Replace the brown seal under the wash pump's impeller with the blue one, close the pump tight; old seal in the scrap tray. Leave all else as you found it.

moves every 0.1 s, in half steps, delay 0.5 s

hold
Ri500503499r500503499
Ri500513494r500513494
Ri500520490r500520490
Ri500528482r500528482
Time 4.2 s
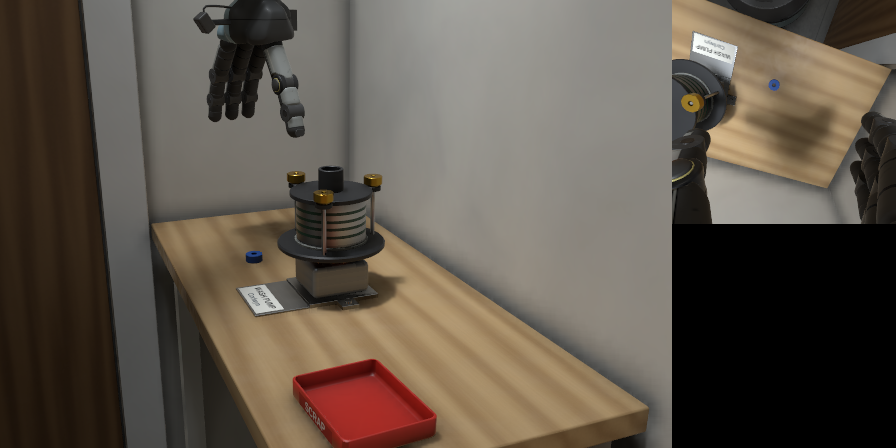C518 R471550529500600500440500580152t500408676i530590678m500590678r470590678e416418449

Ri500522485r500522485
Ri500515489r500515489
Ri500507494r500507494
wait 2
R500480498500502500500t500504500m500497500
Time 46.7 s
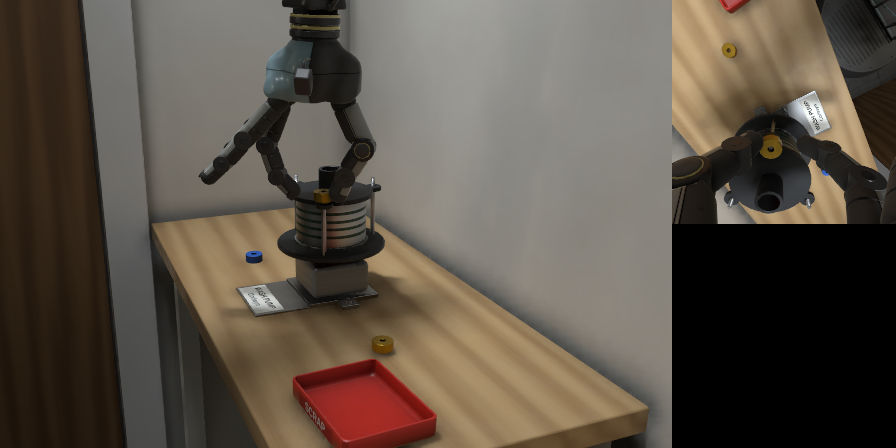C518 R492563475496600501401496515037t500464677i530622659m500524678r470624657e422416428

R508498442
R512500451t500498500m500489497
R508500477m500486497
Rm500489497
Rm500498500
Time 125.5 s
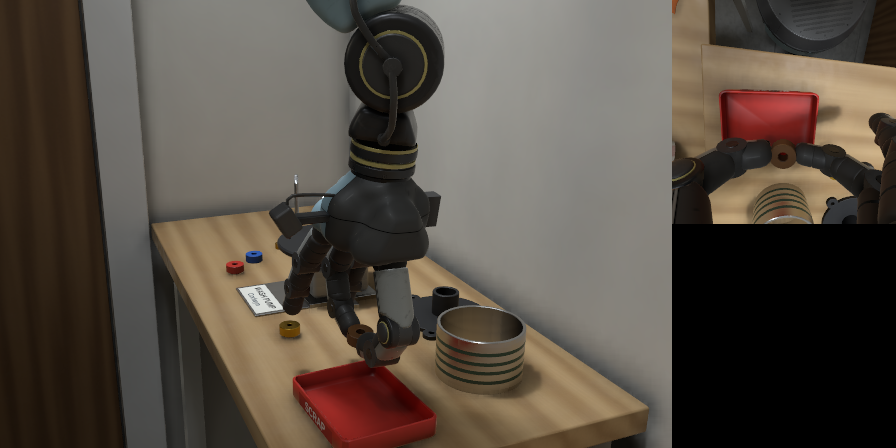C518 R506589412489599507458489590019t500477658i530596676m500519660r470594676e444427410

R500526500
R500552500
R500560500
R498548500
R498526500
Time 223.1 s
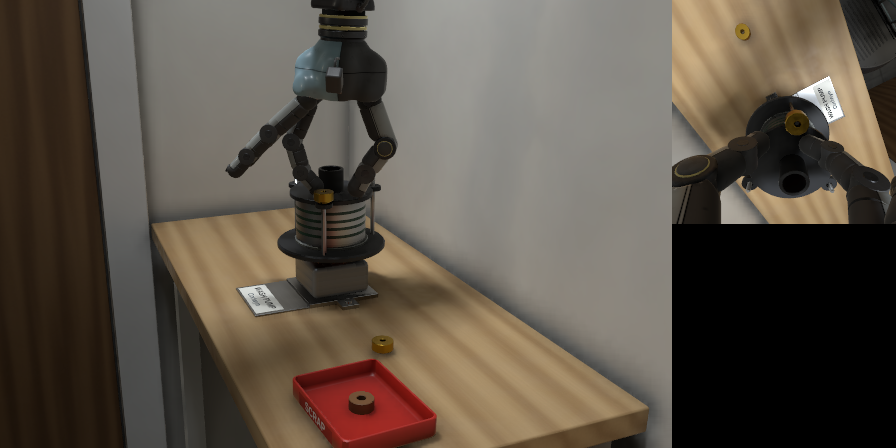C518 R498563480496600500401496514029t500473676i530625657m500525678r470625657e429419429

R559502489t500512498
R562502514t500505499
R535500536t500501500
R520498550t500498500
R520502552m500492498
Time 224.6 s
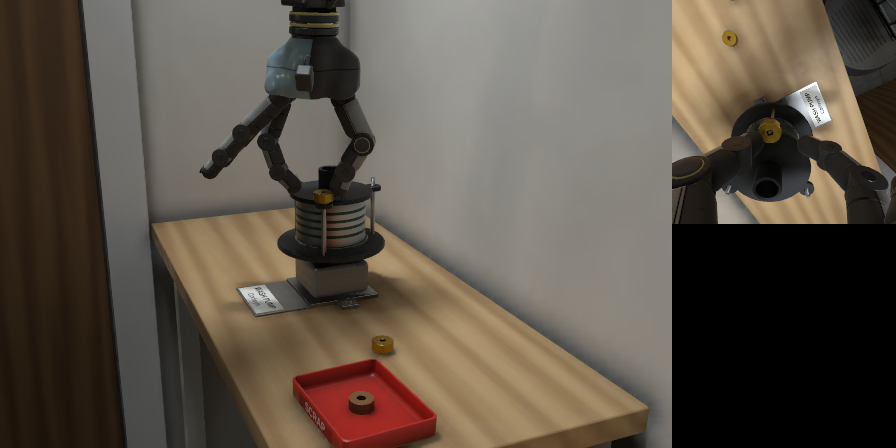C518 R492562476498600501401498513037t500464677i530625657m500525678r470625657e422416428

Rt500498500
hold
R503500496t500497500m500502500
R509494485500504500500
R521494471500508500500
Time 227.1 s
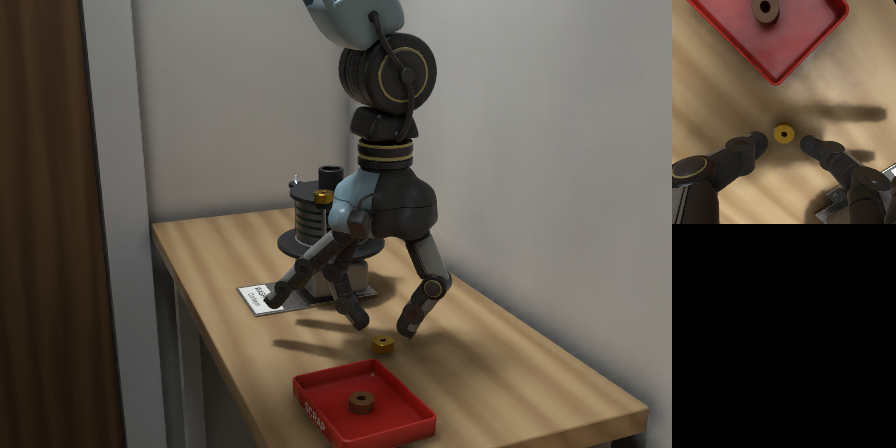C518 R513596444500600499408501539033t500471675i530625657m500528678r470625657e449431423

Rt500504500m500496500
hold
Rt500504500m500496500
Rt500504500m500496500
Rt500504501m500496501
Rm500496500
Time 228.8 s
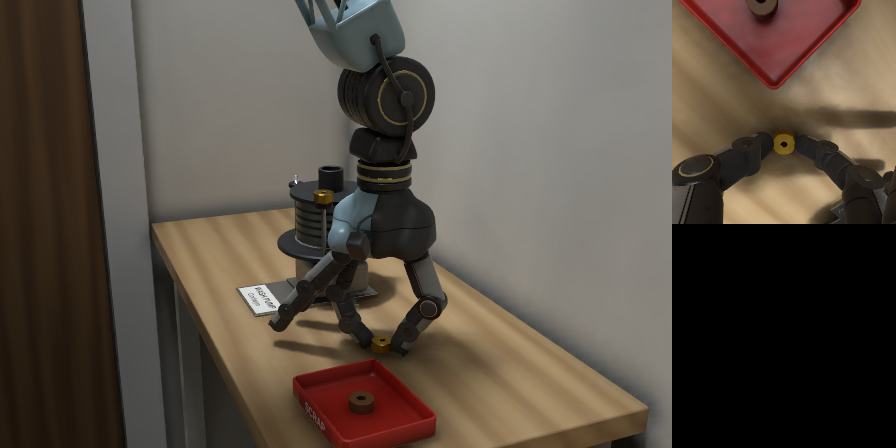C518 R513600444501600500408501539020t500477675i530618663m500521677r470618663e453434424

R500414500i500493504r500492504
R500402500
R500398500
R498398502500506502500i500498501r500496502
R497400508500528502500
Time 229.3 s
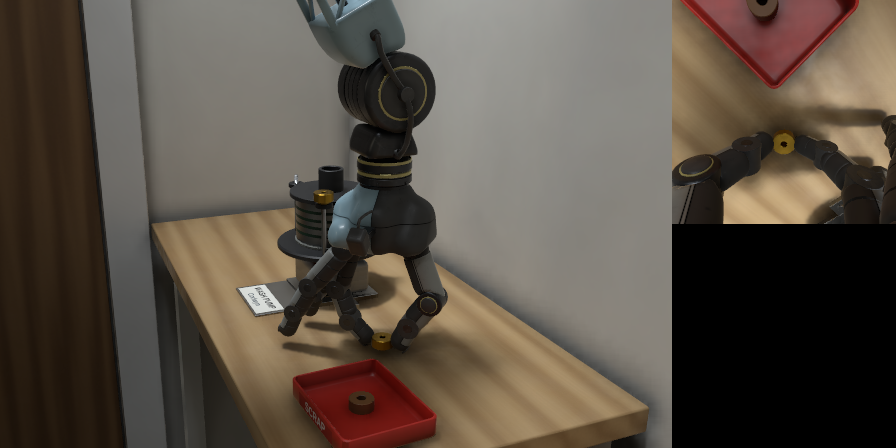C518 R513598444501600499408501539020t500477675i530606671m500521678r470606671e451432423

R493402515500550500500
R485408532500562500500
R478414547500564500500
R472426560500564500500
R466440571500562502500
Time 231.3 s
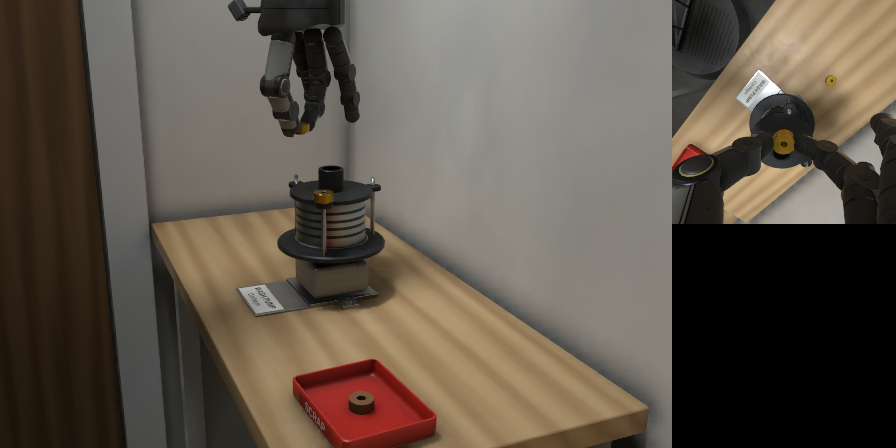C518 R487548498500600499552501586020t500477675i530598675m500521678r470595677e411414439

R498528502
R498532502
R500528500
R500522498
R500516500
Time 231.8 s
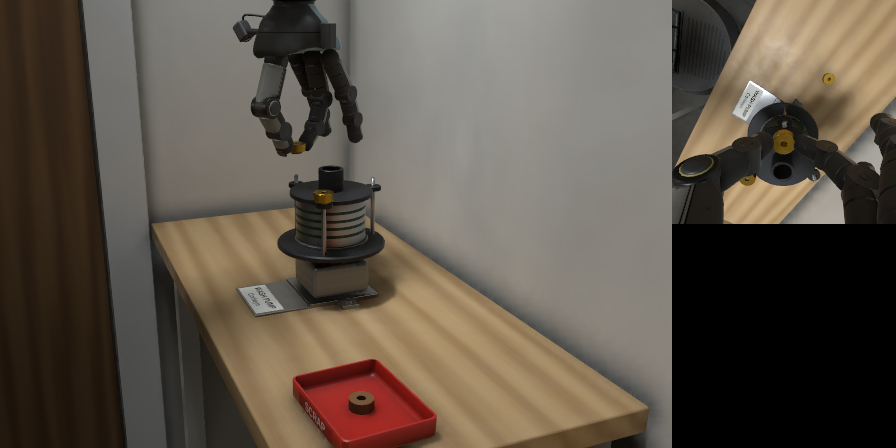C518 R486553500500600499561501579020t500477675i530598675m500521678r470594677e413415442

R500514500
R500514500
hold
R500502500500500498500
hold
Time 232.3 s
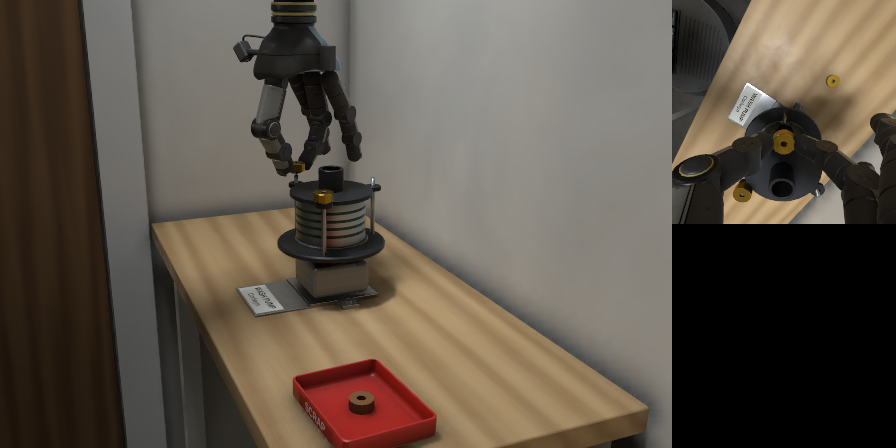C518 R486560500499600499561501579020t500477675i530598675m500521678r470594677e417417444

hold
Rt500505498i500499500m500492497
R500498500t500502499m500497499
Rt500499500i500501500m500501500
R502496498i500501500
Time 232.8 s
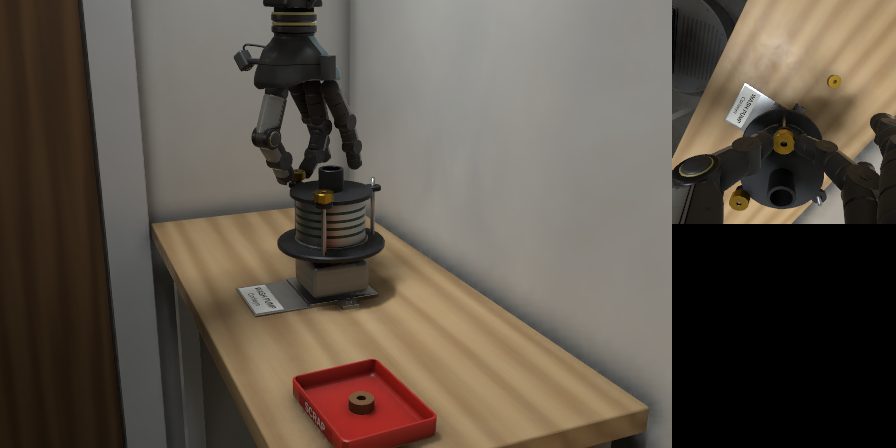C518 R486563500500600500561500579020t500477675i530598675m500521678r470594677e418417445

R519496493504500499500t500499500m500501500
R535498487507500495500t500499500m500501500
R531502495t500498500m500503500
R514502511502500498500i500501499m500503500r500502499
R491500527t500498500i500514492r500516491
R476498537i500515491m500502500r500517491
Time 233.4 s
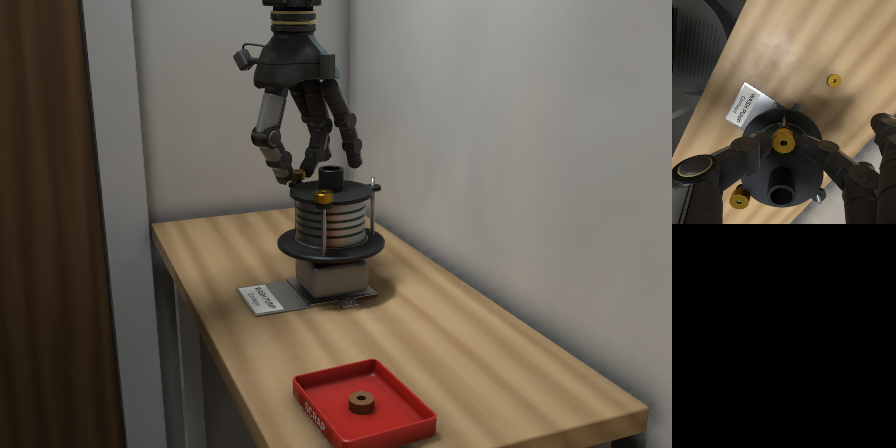C518 R486563500500600500561500579023t500475676i530598675m500522678r470594677e417417445

R466498547i500514491m500501500r500516491
R464500549t500508498r500508495
R463500506t500513497
R461500453t500512497
R482498438t500504499i500504497r500505496
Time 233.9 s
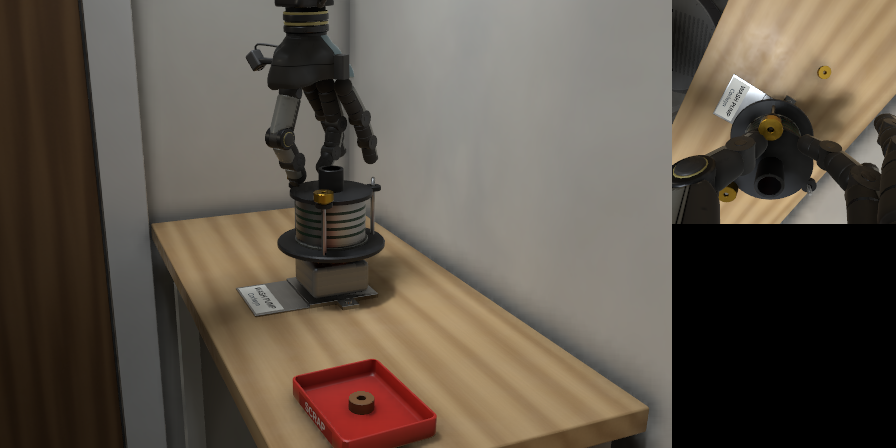C518 R490563501502600503561496579034t500467677i530606672m500525678r470602673e419418445

R514498452t500500501i500507495r500507494
R531502459t500498501i500507494r500508494
R535502457m500493499
R541500495i500503497m500487497
R541500545t500499500i500505496m500487497
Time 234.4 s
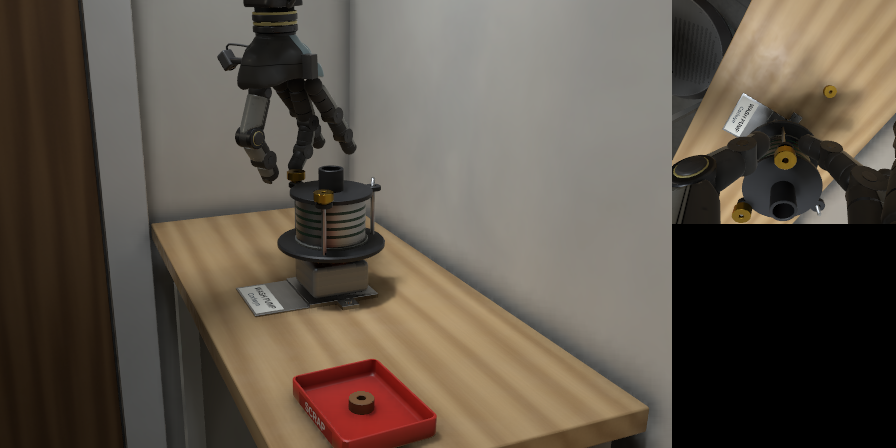C518 R480563501503600503561496579028t500474675i530615665m500526678r470614666e414416444

R516502561m500496499r500501499
R484500550m500501500
R468498547m500502501
R466502547t500508499m500502501r500501499
R463502506t500512498
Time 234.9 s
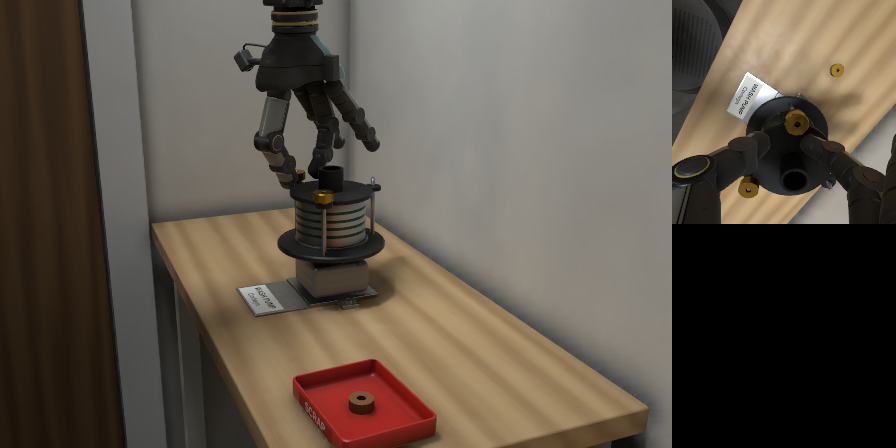C518 R489562495502600504561496579030t500473676i530619662m500526678r470623659e416416441

R461498453t500512498
R482496438t500504499
R514500452t500499500
R531504459t500498500r500501499
R535502457
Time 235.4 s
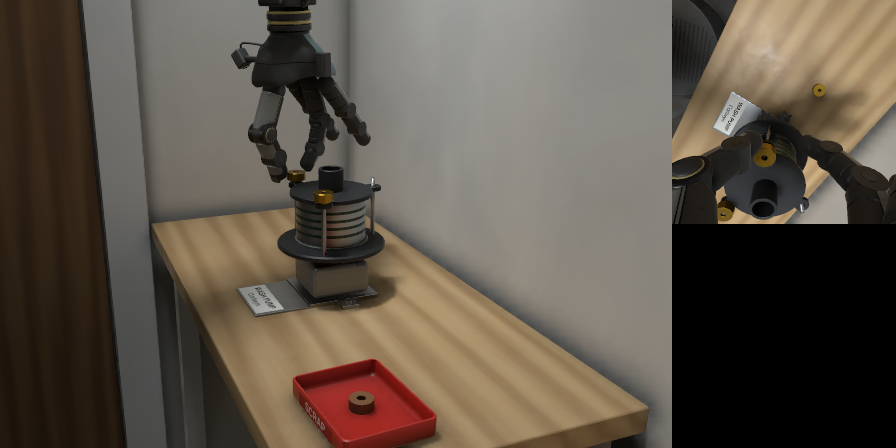C518 R484563507502600503561497579035t500467677i530624658m500526678r470624658e417418447

R541502497m500488497
R541502545m500487497
R516502561m500496499
R484500548m500500501
R468498547m500502501
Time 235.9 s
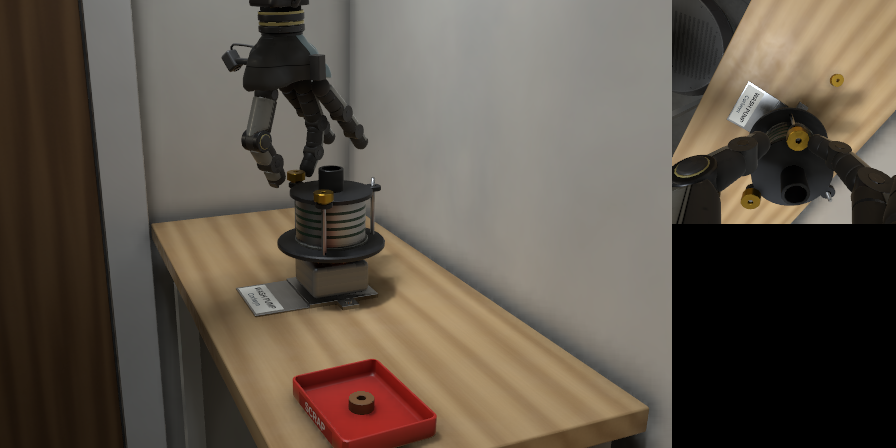C518 R485562495503600504561495579040t500473676i530624658m500536680r470624657e413415441

R466500547t500508499
R463500506t500512498
R461500453t500512498
R482498438t500504499
R514498452t500499500
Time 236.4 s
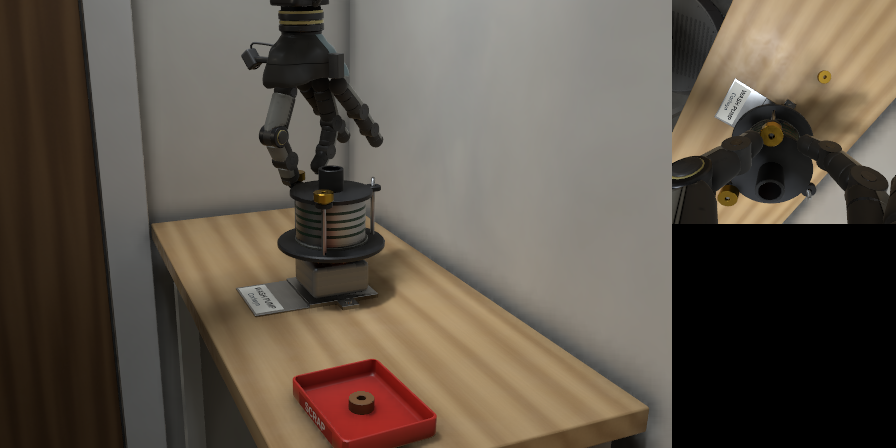C518 R488562502502600502561497579037t500464677i530624658m500525678r470625657e419418445

R531502459i500501499
R535502457
R541502497m500488497
R541502545m500488497
R516504561m500496499
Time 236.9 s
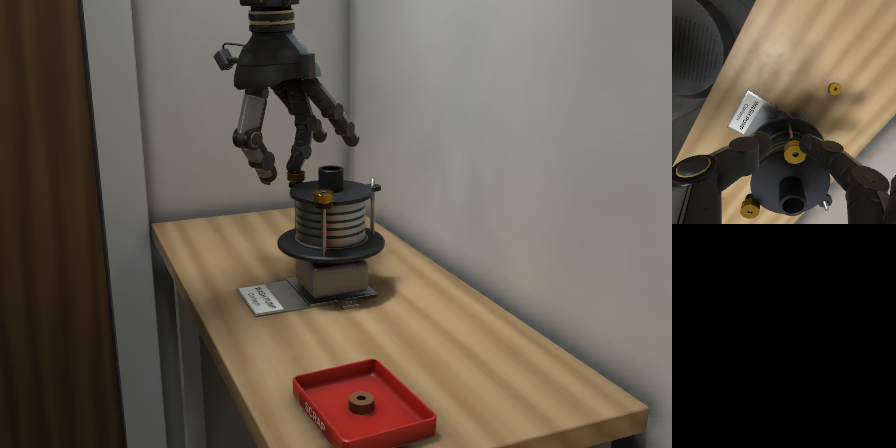C518 R481562499503600504561495579032t500474676i530624658m500529679r470625657e413415443

R484500548m500501500
R468498547m500502501
R469502554t500508499
R486502538t500512498
Rt500512497
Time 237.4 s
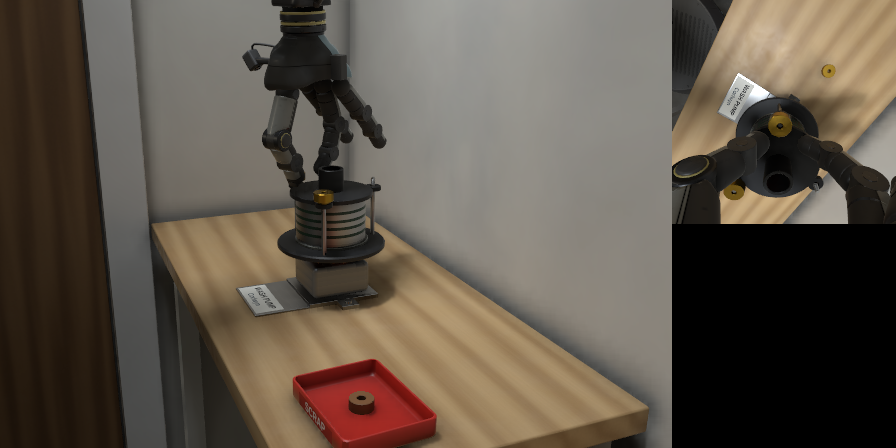C518 R491563500502600503561496579029t500472676i530625657m500524677r470625657e418417443

R500498498t500504499
hold
R497500495t500499500
R479500468
R463500441t500498501
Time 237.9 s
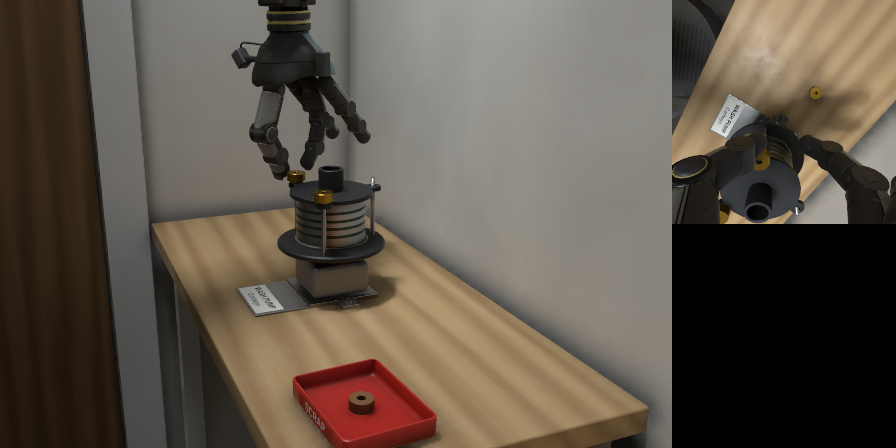C518 R485563509502600502561497579031t500471676i530625657m500526678r470625657e417418448

R482498438
R514498452
R532502457
R535504457
R541504499m500488498
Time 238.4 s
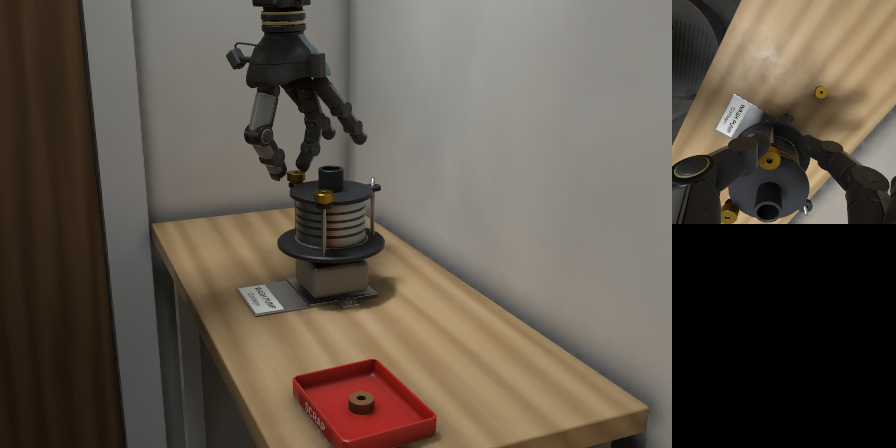C518 R483563506503600503561496579029t500473675i530625657m500526678r470625657e416417446

R541504547m500488498
R516504561m500497499
R486500548m500501500
R468498547t500503499
R465500549t500508498
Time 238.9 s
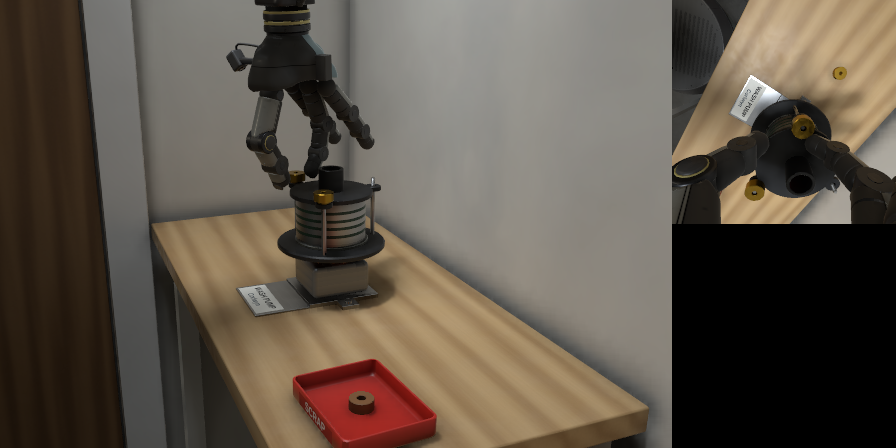C518 R487562493503600504561495579035t500471676i530625657m500530679r470625657e414415440

R463502506t500512497
R459500453t500512497
R482498438t500504499
R514498452t500500501
R531502459t500498501
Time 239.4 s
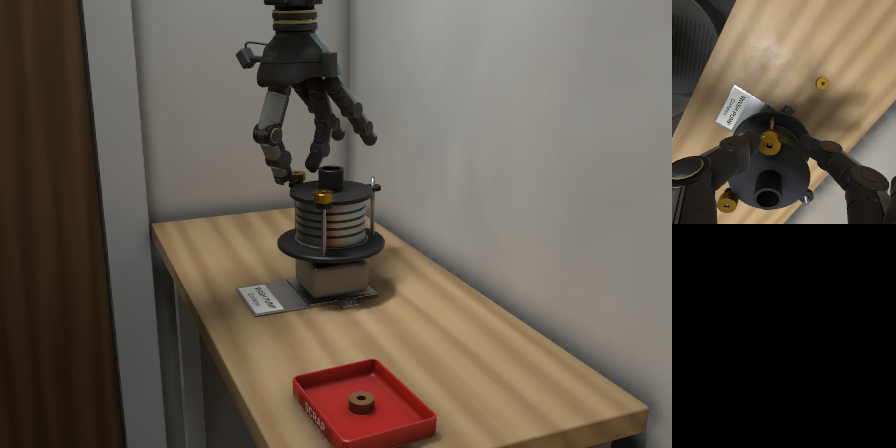C518 R486563505502600502561497579039t500463678i530625657m500525678r470625657e418418446

R535504457
R541506497t500499500m500491499
R543504548m500491499
R516502561m500497500
R484500548m500499500
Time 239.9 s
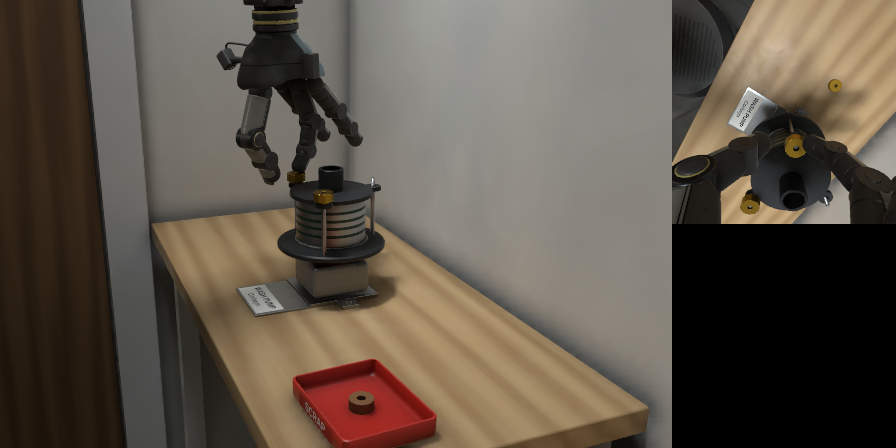C518 R483562497503600504561495579036t500473676i530625657m500532679r470625657e413415442

R466498547m500501500
R464502549t500507499
R460504508t500511498
R461502453t500511498m500501500
R482496436t500503499
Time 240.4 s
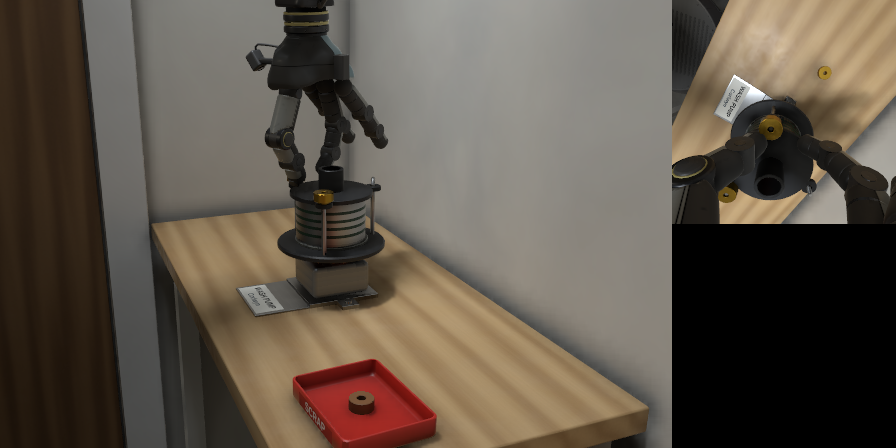C518 R490563501502600502561497579034t500467677i530625657m500525678r470625657e419418445

R514498452
R531502459t500498500
R535504457m500495500
R541506497m500492499
R543506548m500492499
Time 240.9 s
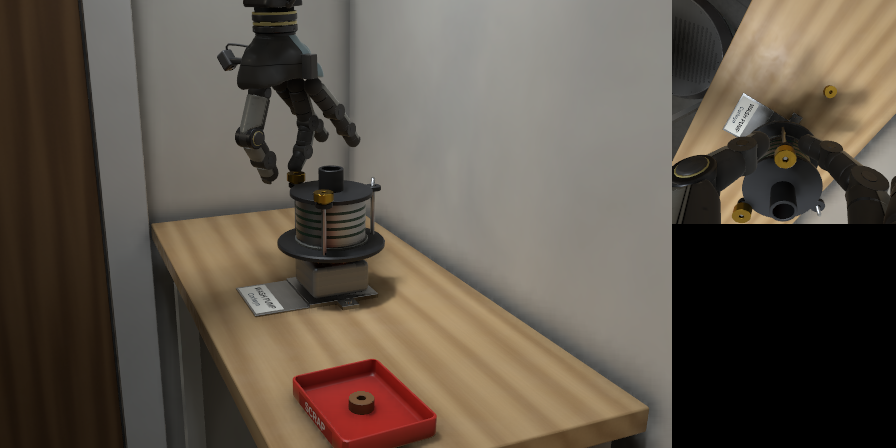C518 R480563500503600503561496579029t500473676i530625657m500526678r470625657e414416444

R518504562m500498500
R484500548
R466496545m500501500
R465502551t500507499m500501500
R466504519502492498500t500511499
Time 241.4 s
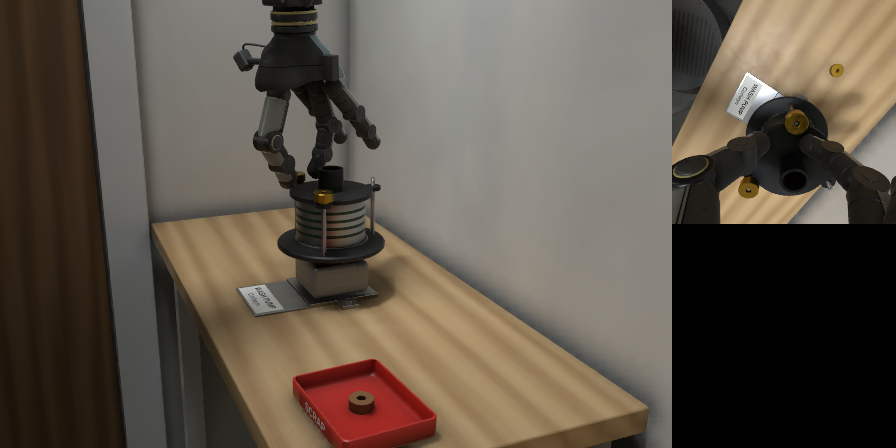C518 R489562496503600504561495579031t500472675i530625657m500526678r470625657e416416441

R472502475502486498500t500504499m500498500
R495498457502486500500t500501500m500502500
R520502465502488500500
R523506482500486500500
R507502493500482500500t500502500m500498500
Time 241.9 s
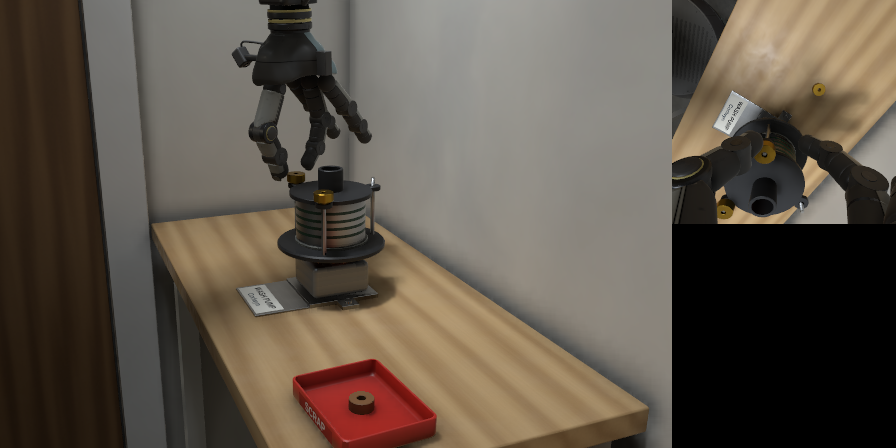C518 R484563508502600502560497580034t500468676i530625657m500526678r470625657e417418447

R498500500500488500500t500505500m500495500
R500504502t500505500
Rt500505500m500495500
Rt500505500m500495500
Rt500501500m500495500
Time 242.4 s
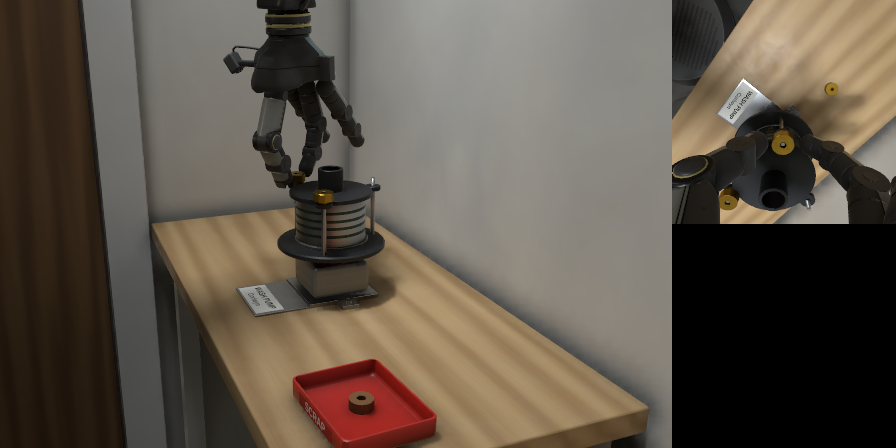C518 R485563500502600504548496587033t500471676i530625657m500527678r470625657e416416443

Rt500504499i500499501m500494498r500499501
Rt500513495i500495504m500480492r500494505
R500500500500508500500t500522490i500493506m500468484r500493506
R500500498500518500500t500525489i500493506m500465482r500492506
R500500500500526500500t500525489i500492506m500465482r500492506
R500498500500528500500i500492506r500492506
R500498500500528500500i500492506r500492505
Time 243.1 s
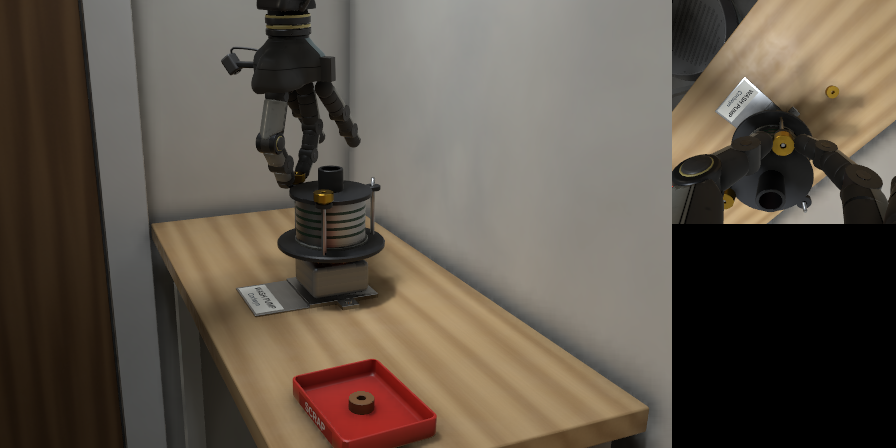C518 R485564500502600504546496589022t500475676i530625657m500521679r470625657e417417443

R500498500500526500500i500492505m500464482r500492505
R500498500500526500500t500524490i500492505r500492505
R500498500500524500500i500492505r500492505
Ri500492504r500492505
R498498500500504500500i500494503r500492504
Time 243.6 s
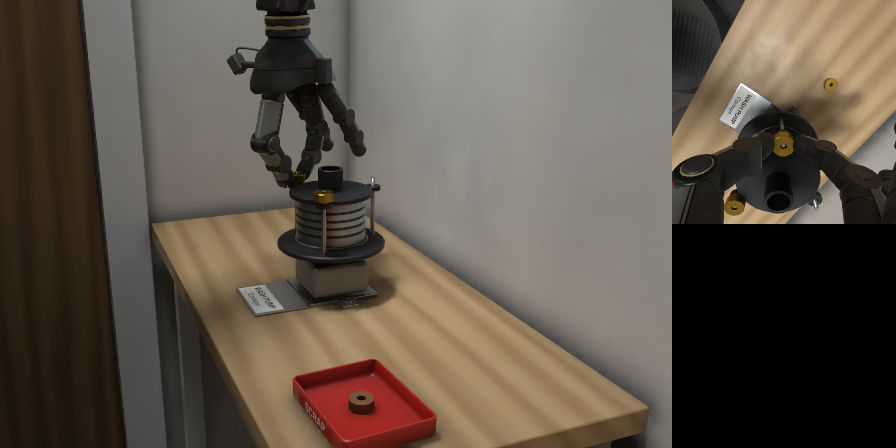C518 R485564500503600504560496580018t500478675i530614665m500519678r470614666e416417444

hold
Ri500495502r500496502
Rt500518493i500497501m500472487r500498501
Rt500506498i500499500m500490497r500501500
R500496498t500499500i500503499m500500501r500502499
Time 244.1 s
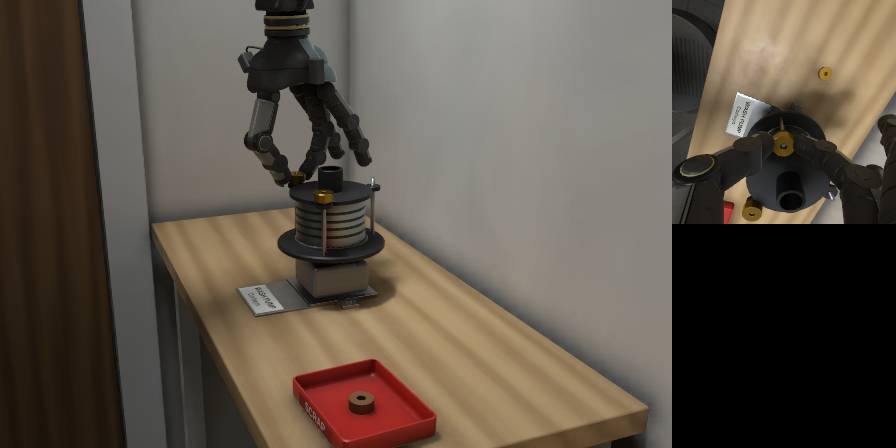C518 R485564500503600503575495566018t500478675i530603673m500519678r470602673e415416445

Rm500501500
hold
R500498500t500499500m500500499
Rt500497500m500501499
Rt500494500i500508495m500505499r500509495
Rt500494500i500516490m500506500r500517490
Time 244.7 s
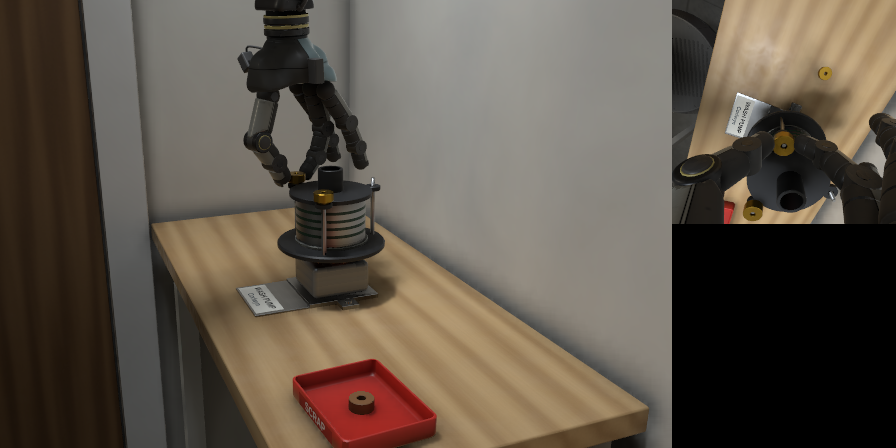C518 R485564500503600503575495566020t500477676i530597675m500521679r470597676e415416445

Rt500497500i500516490m500504500r500516490
Ri500515489r500516489
R500486502i500511492r500512491
R501462508498498502500i500508494r500509493
R505458531498494502500i500505496
R510478562498490502500r500502498
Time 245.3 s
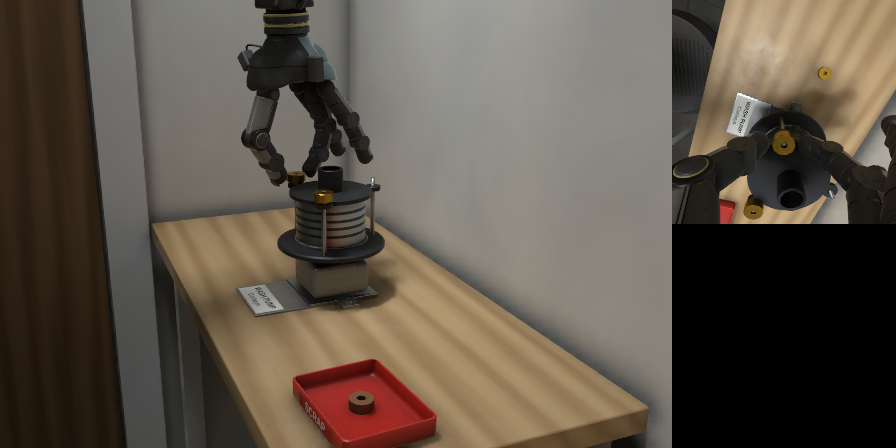C518 R485563500503600503575495566032t500471676i530610668m500527678r470609669e415416445

R511512581498490502500
R511542581498490502500
R509562568500490502500r500503497
R509574556500490502500
R507582544500490500500
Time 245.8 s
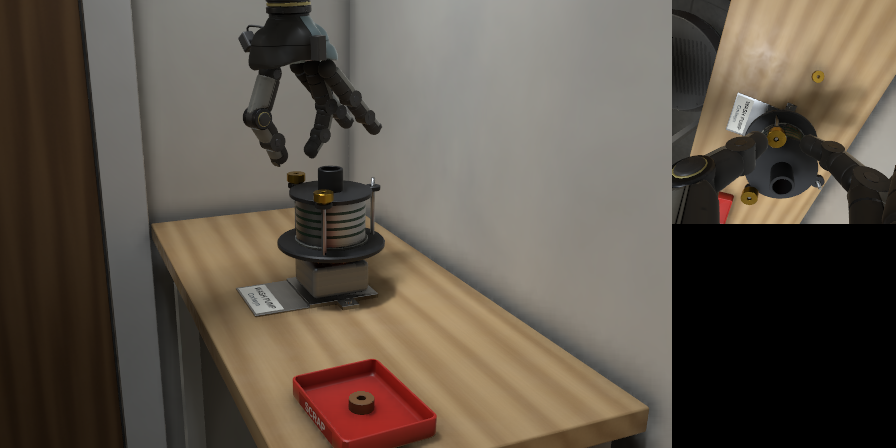C518 R485557503503600502574496567033t500471676i530624658m500527678r470623658e413416445

R505588533500490500500
R503586521500492500500
R502576511500494500500
R499552504500494500500
R498522500
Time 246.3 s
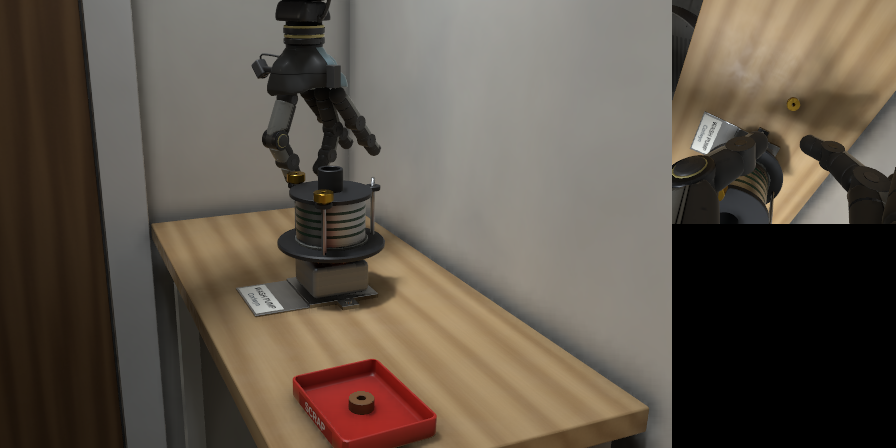C518 R488568522500600500567500574033t500471676i530624657m500527678r470622659e425425459

hold
R500498498
hold
R500512500
R500534500
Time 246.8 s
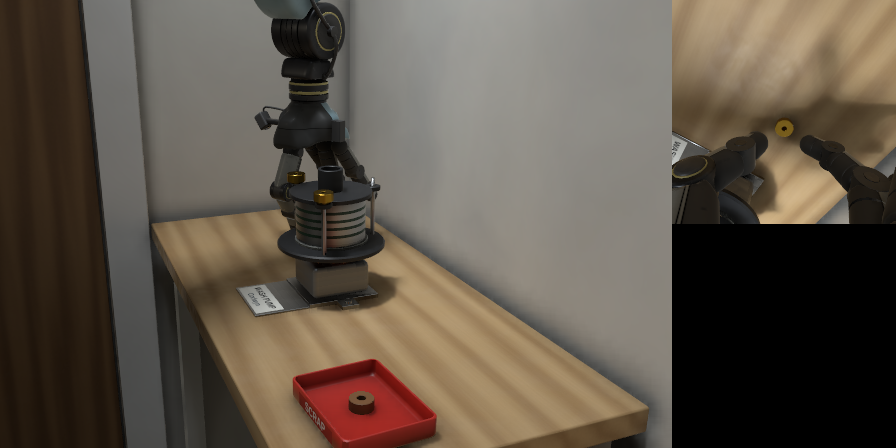C518 R489590528499600499561501579033t500471676i530624657m500527678r470622659e435435470

R502548500
R502548500
R500532498
R498514500
hold
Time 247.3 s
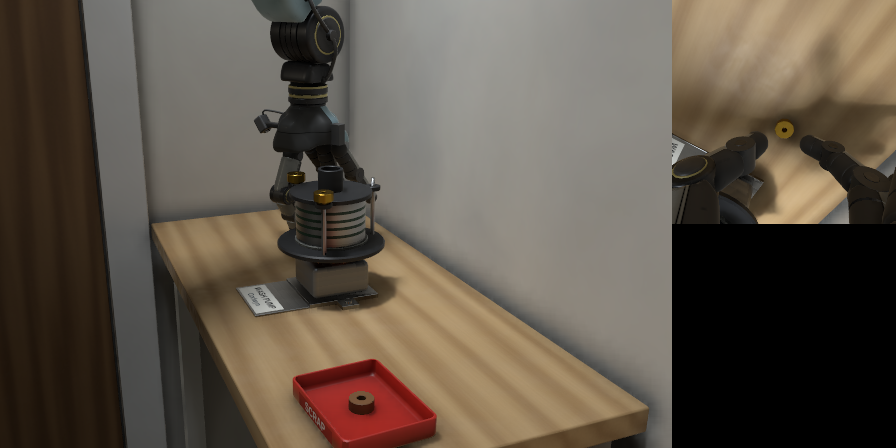C518 R489591528500600499561501579033t500471676i530624657m500527678r470622659e435436470

hold
Rt500503500m500497500r500502498
Rt500505500m500496500
Rm500496500
Rt500505500m500496500
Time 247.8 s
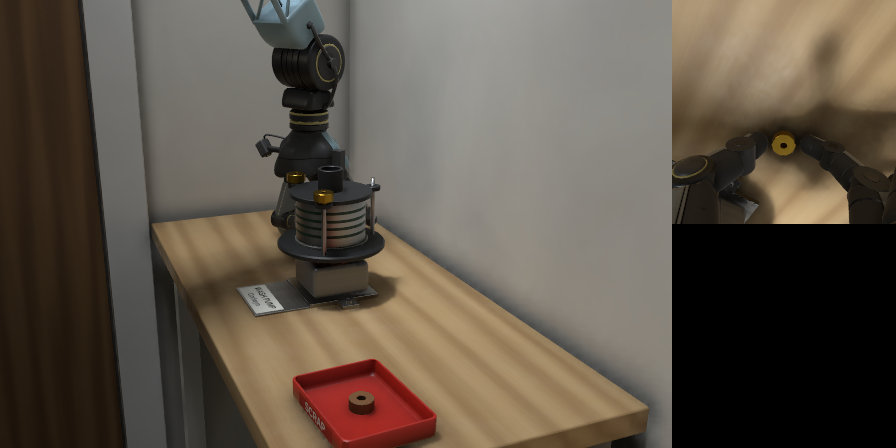C518 R489600528500600499561501579033t500471676i530624657m500527678r470622659e439441474

Rt500505500m500496500
Rt500505500m500496500
Rt500501500m500499500
Rt500503499i500499501m500495498r500502498
Rt500505497i500495504m500490496r500498501
Rt500507497i500491508m500488496r500494505
Rr500493506
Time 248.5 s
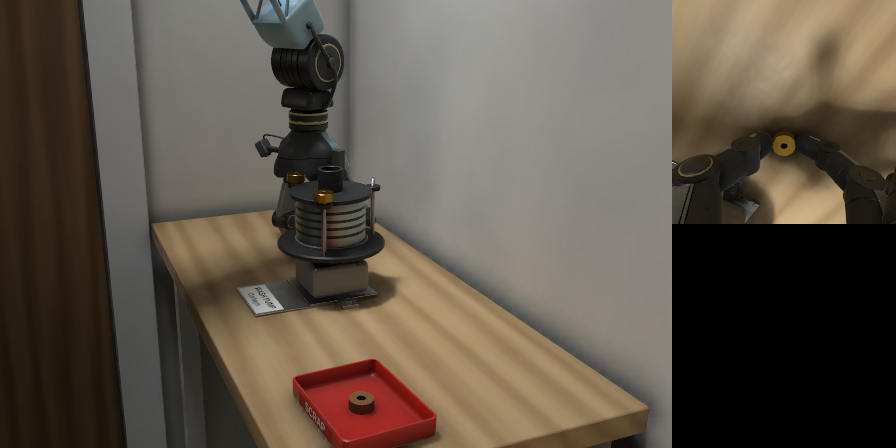C518 R489600528500600499561501579024t500476676i530624657m500523678r470621660e439441474

Rt500507498i500492506r500494504
Ri500492506r500495504
Ri500492506r500495503
Ri500492505r500494504
R500482500i500497502
R500452500r500495503
